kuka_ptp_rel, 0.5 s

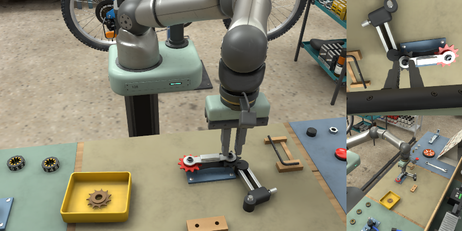R joints -52 70 -89 73 71 95 161, 635 161 939, 0 0 -100, -4 -100 0, 16. Torso joints 439. Base. Camera 1128 -21 1426, -78 10 -62, 13 99 -1

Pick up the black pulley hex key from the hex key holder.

PTP_REL {A1 0.44, A2 -5.24, A3 6.51, A4 3.14, A5 8.60, A6 0.88, A7 -1.46}
GRIP(39.5)
